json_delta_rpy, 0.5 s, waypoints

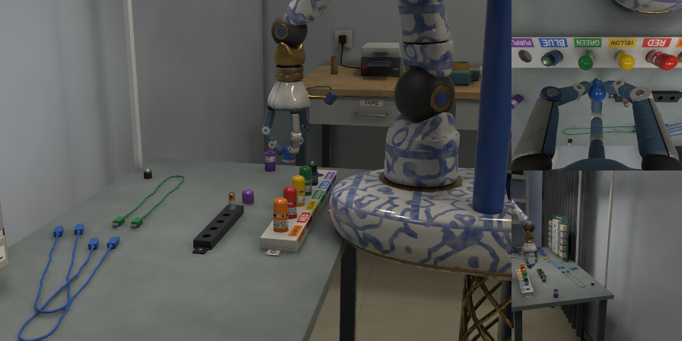R 340 -61 132, 1 0 -100, 50 87 0, 22, tips 0 -18 146, 17 10 146, -16 9 146. Base. Camera 16 1306 489, 27 -92 -28, -96 -27 -2

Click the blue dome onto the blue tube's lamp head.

{"arm": {"position": {"x": -31.2, "y": -92.7, "z": -12.5}, "rotation": {"roll": -0.6, "pitch": 0.8, "yaw": 0.0}, "grip": 0.05, "thumb": {"thumb_x": 0.0, "thumb_y": 12.2, "thumb_z": -5.3}, "index": {"index_x": -14.1, "index_y": -8.7, "index_z": -7.9}, "middle": {"middle_x": 16.0, "middle_y": -8.1, "middle_z": -8.0}}, "base": {"forward": -0.1, "left": 0.0, "turn_left": 0.0}}
